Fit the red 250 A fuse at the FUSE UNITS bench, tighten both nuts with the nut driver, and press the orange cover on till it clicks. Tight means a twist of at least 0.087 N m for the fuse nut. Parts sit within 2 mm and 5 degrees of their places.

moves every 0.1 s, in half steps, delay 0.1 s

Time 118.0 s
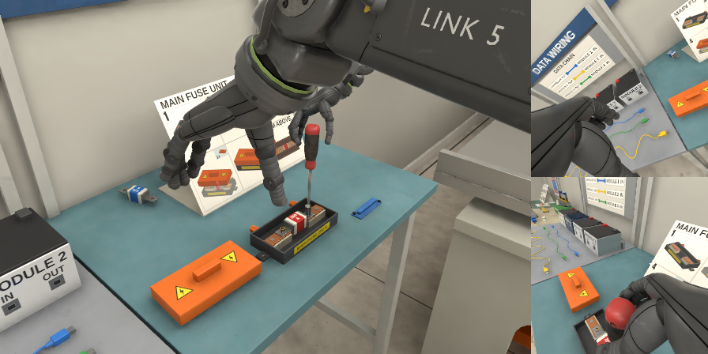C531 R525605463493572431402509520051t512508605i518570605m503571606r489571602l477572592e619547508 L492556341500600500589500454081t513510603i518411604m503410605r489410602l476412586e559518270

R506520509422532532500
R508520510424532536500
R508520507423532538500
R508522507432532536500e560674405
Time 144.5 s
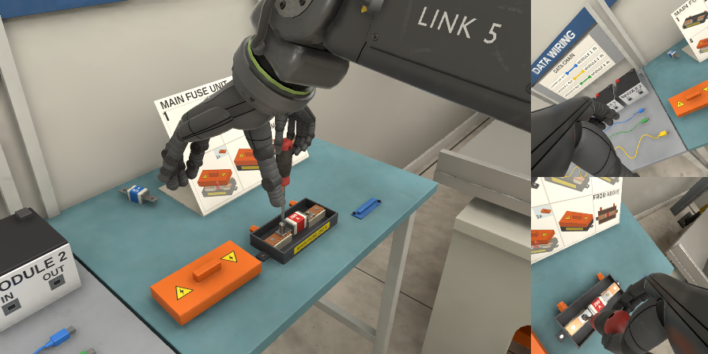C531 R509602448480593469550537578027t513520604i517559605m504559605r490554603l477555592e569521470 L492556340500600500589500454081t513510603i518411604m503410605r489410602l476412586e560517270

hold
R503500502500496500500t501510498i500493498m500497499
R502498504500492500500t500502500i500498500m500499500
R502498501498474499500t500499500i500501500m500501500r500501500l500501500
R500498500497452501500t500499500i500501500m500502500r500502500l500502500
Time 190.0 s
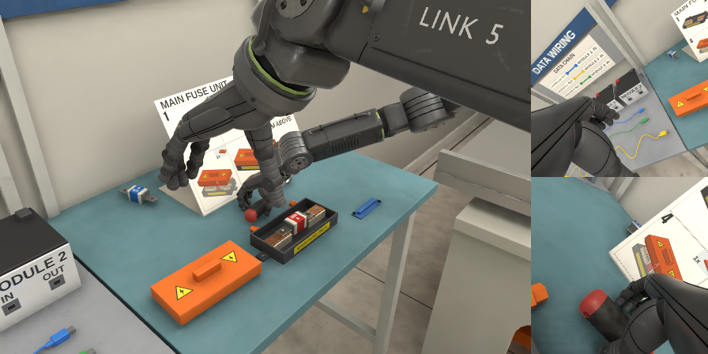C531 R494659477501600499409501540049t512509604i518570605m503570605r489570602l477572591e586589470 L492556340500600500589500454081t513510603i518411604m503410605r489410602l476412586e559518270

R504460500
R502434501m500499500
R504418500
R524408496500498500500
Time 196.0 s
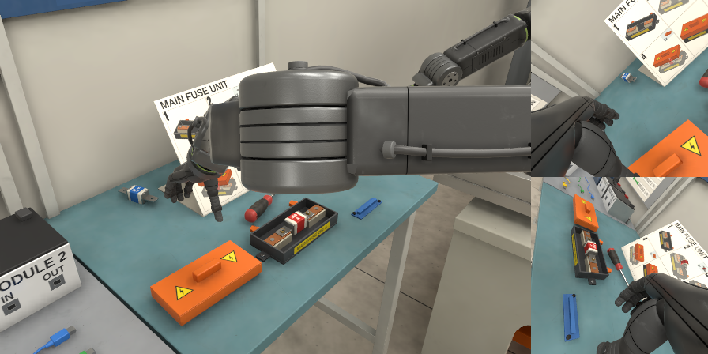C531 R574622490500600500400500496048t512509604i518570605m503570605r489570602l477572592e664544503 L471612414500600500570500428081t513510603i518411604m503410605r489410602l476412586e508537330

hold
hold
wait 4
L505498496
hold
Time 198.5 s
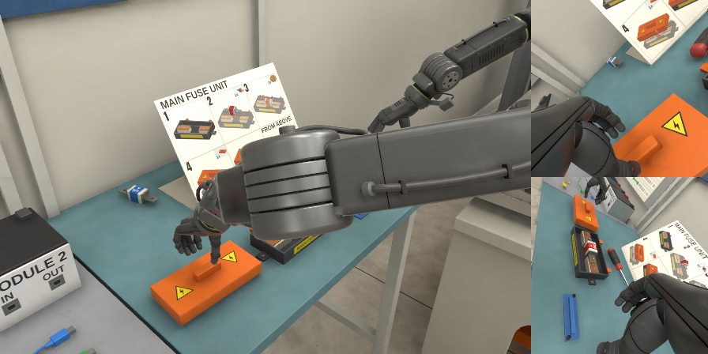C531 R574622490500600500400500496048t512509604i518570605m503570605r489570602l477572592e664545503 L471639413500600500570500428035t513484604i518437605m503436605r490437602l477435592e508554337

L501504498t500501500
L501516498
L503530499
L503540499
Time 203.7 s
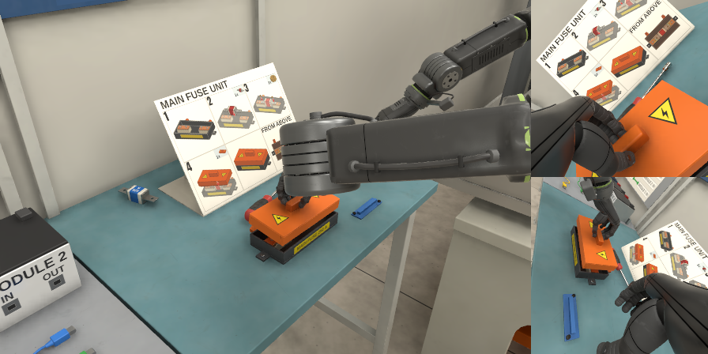C531 R574622490500600500400500496048t512509604i518570605m503570605r489570602l477572592e664544503 L517639455491599506569511428013t512475604i517449605m503449605r489449603l476453592e518565370

L501510498
L503504499m501504498r501503499
L506500501
L505498503
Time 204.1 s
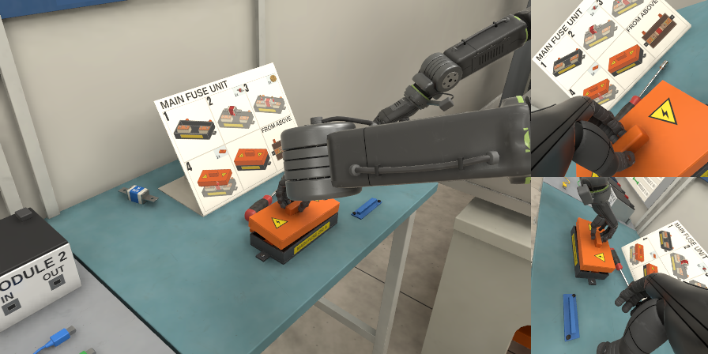C531 R574622490500600500400500496048t512509604i518570605m503570605r489570602l477572592e664544503 L517641456491599506569511428013t512475604i517449605m503449605r490449603l476453592e518566370

L505498503
L504500500501500498500
L502502497504500498500
L499504495505500496500t500486495r500503499
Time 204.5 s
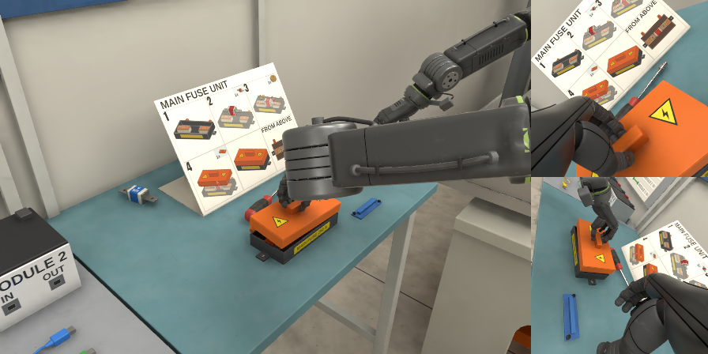C531 R574622490500600500400500496048t512509604i518570605m503570605r489570602l477572592e664544503 L518641456491599507569511428013t512475604i517449605m504449605r490449603l476453592e519567370

L500504493
L502502492
L506500490
L506498490501500498500
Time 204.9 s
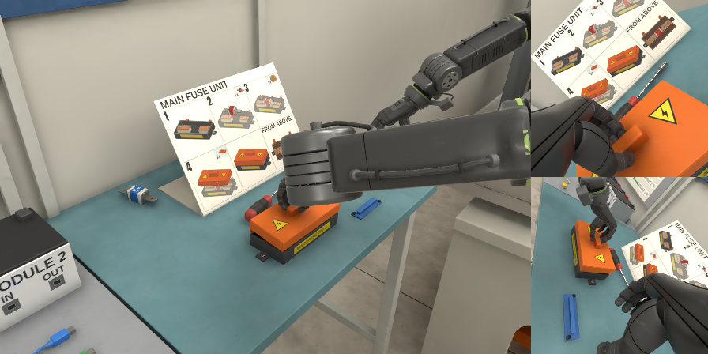C531 R574622490500600500400500496048t512509604i518570605m503570605r489570602l477572592e664544503 L518642456493599508569511428013t512475604i517449605m504449605r490449603l476453592e518568369

L505498491499500497500
L503502495496500495500
L498504499492500493500t501486496
L496506502490500489500
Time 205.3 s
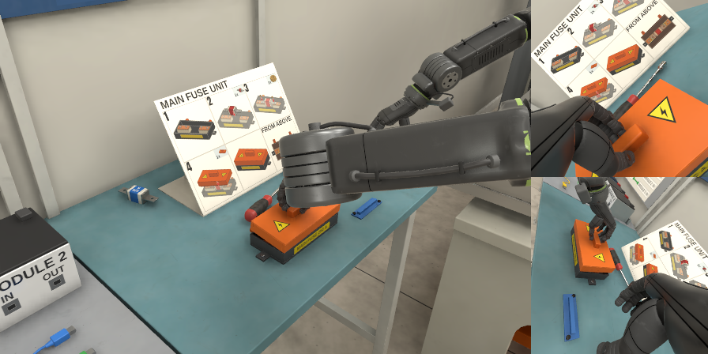C531 R574622490500600500400500496048t512509604i518570605m503570605r489570602l477572592e664544503 L518642455495600507569508428013t513474604i517449605m504449605r490450602l476453592e518567369

L495506501490500489500
L497504501494500491500
L498502499496500495500
hold
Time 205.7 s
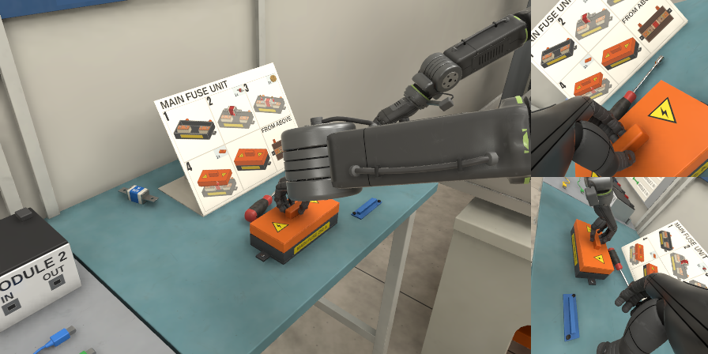C531 R574622490500600500400500496048t512509604i518570605m503570605r489570602l477572592e664544503 L517643456500600502569501428013t513475604i517449605m504449605r490449602l476453592e519566370

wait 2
L499502497
L499504497
L499508497
L499512497
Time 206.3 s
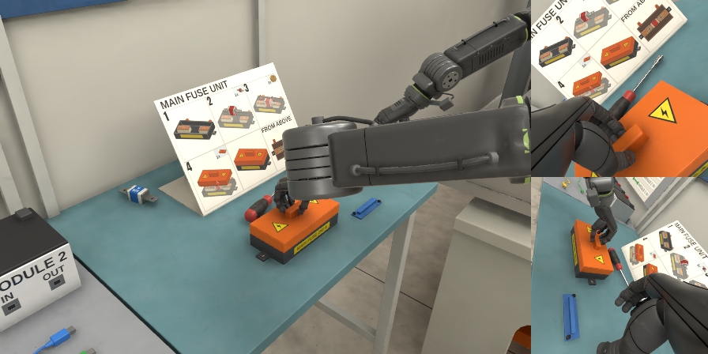C531 R575622490500600500400500496048t512509604i518570605m503570605r489570602l477572592e664544503 L517643456501600502569501428013t513475604i517449605m504449605r490450602l476453592e519567371

L499516497e505504508
L499520497
L500522496
L500524496
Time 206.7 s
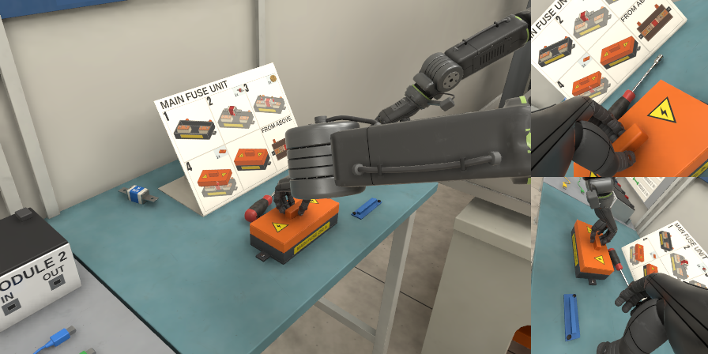C531 R575622490500600500400500496048t512509604i518570605m503570605r489570602l477572592e663545503 L517644456500600502569501428013t513475604i517449605m504449605r490450602l476453592e519567372

L500524496
L500526496
hold
hold
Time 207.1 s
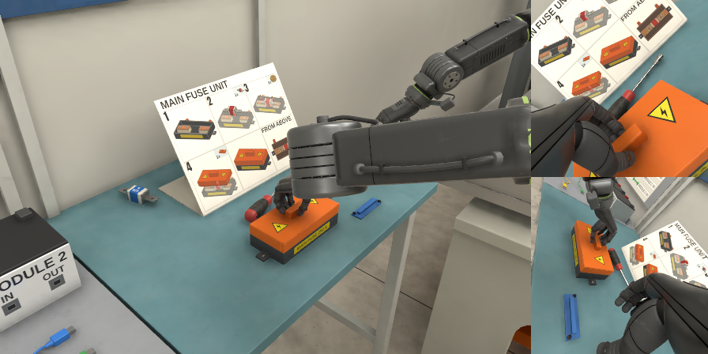C531 R575622490499600500400499496048t512509604i518570605m503570605r489570602l477572592e663545503 L517644456500600502569501428013t513475604i517449605m504449605r490450602l476453592e519567372

L500522496
L500516496
L500510496
L500504496
L500498496
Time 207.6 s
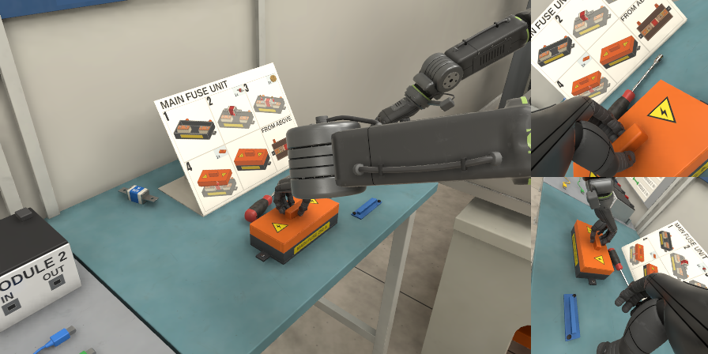C531 R575622490500600500400500496048t512509604i518570605m503570605r489570602l477572592e663545503 L517644456501600502569501428013t513475604i517449605m504449605r490450602l476453592e519567371

L500494496
L500490496
L500488496
hold
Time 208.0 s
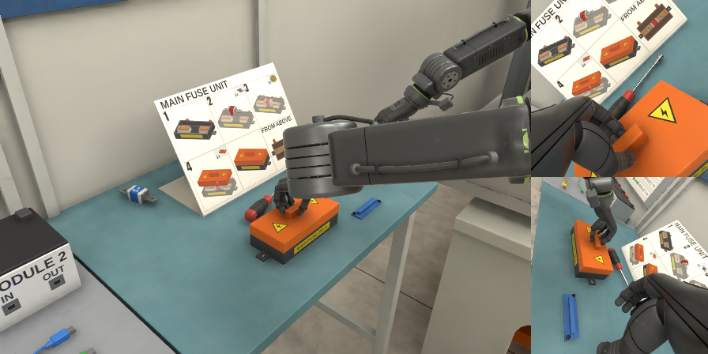C531 R574622490500600500400500496048t512509604i518570605m503570605r489570602l477572592e664545503 L517644456501600502569501428013t513475604i517449605m504449605r490450602l476453592e519566371

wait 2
L502494497
L500496496500500500500t500489497i500507498m500503499r500502499
Lt500496499i500502499m500501499r500501500
L500496496t500501500i500499500m500499500r500499500l500499500
Lt500501500i500499500m500499500r500498500l500498500
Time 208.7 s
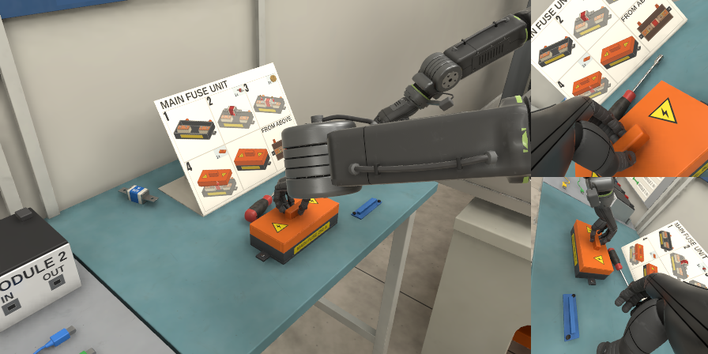C531 R574622490500600500400500496048t512509604i518570605m503570605r489570602l477572592e664544503 L517643456501600502569501428015t513476604i517448606m504449605r489450603l476453592e519566371

Lt500502500i500498500m500498500r500498500l500497500
Lt500502500i500498500m500497500r500497500l500497500
Lt500505500i500493500m500493500r500493500l500494500
Lt500508500i500490500m500490500r500491500l500489500
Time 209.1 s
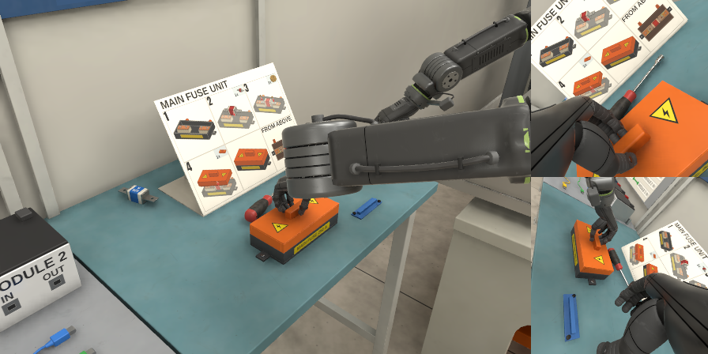C531 R574622490500600500400500496048t512509604i518570605m503570605r489570602l477572592e664545503 L517643456501600502569501428020t513478604i517446606m504446605r489447603l476450592e518566371

Lr500491500l500486500
Lt499504500l500489500
Ll501494500
hold
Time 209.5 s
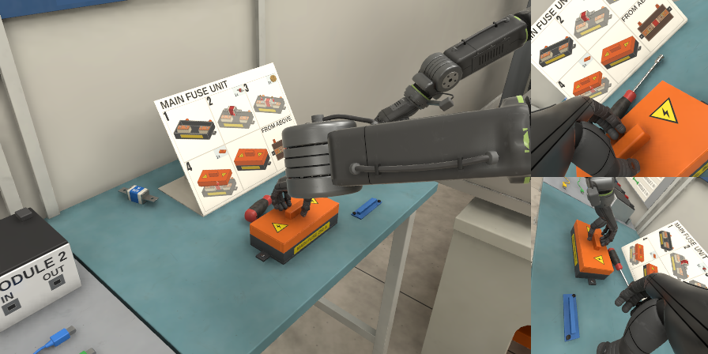C531 R574622490500600500400500496048t512509604i518570605m503570605r489570602l477572592e664545503 L517643456501600501569501428036t513485604i517436606m504437605r489437603l476435592e518566371

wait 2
L501496498
L501482498
L502464497
L507446492e485464493
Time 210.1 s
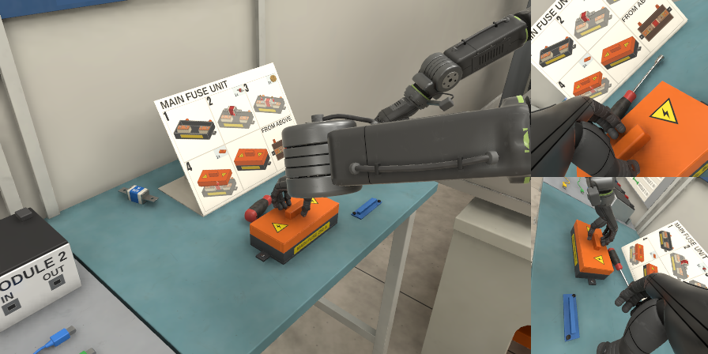C531 R574622490500600500400500496048t512509604i518570605m503570605r489570602l477572592e664545503 L517642456501600502569501428036t512485604i517436606m504437605r489436603l477434592e518565370

L514434488e483458490
L524422480e481452486
L533414473e479448480
L539410470e480446479
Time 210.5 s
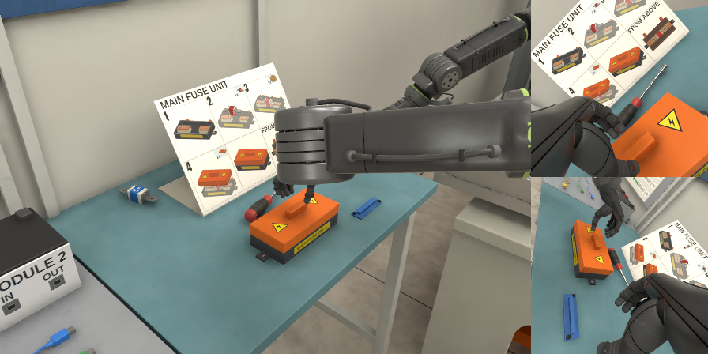C531 R574622490500600500400500496048t512509604i518570605m503570605r489570602l477572592e664545503 L519630454501600502569501428036t512485604i517436606m504437605r489436603l477434592e514557367

L539414467
L533428473
L526446481
L514468488
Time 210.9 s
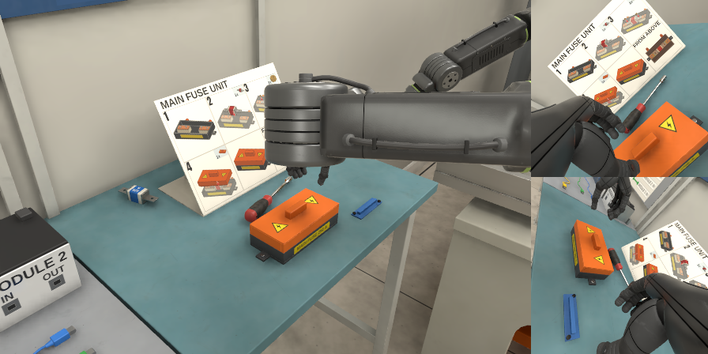C531 R575622490500600500400500496048t512509604i518570605m503570605r489570602l477572592e664545503 L525616449500600502570501428036t512485604i517436606m504437605r489436603l477434592e512549364

L507484492
hold
hold
hold
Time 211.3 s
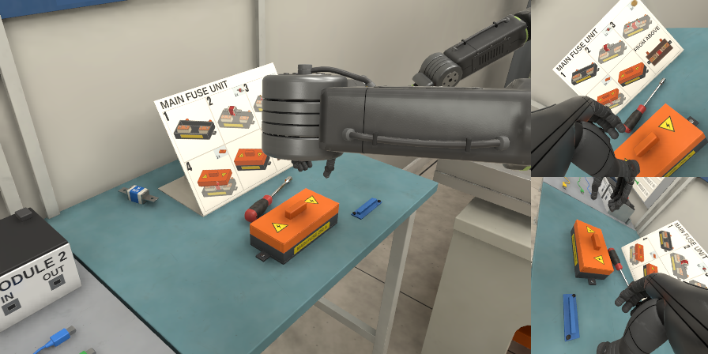C531 R574622490500600500400500496048t512509604i518570605m503570605r489570602l477572592e664545503 L527613448501600502569501428036t512485604i517436606m504437605r489436603l477434592e512548364

hold
hold
hold
hold
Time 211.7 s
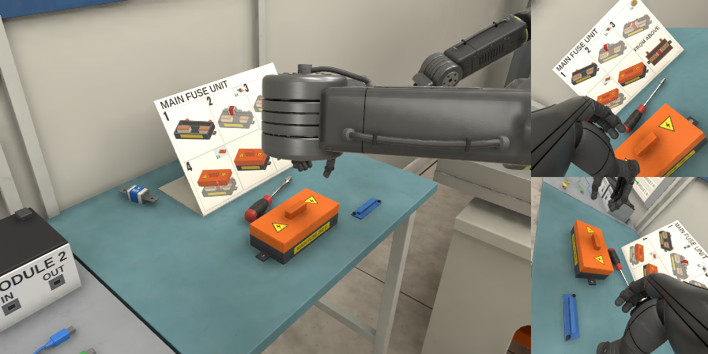C531 R574622490500600500400500496048t512509604i518570605m503570605r489570602l477572592e664545503 L527613448501600501569501428036t512485604i517436606m504437605r489436603l477434592e512548364

hold
hold
hold
hold
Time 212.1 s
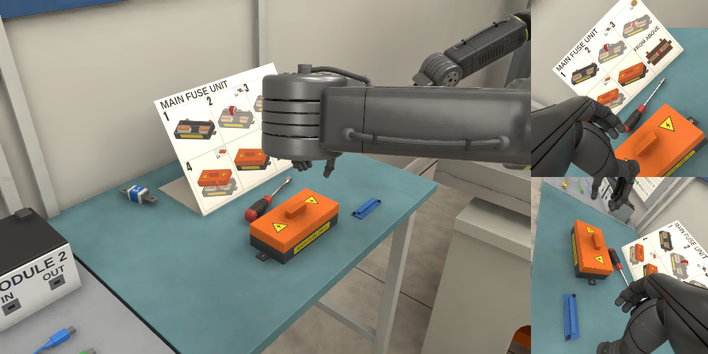C531 R574622490500600500400500496048t512509604i518570605m503570605r489570602l477572592e664545503 L527613448501600501569500428036t512485604i517436606m504437605r489436603l477434592e512548364

done
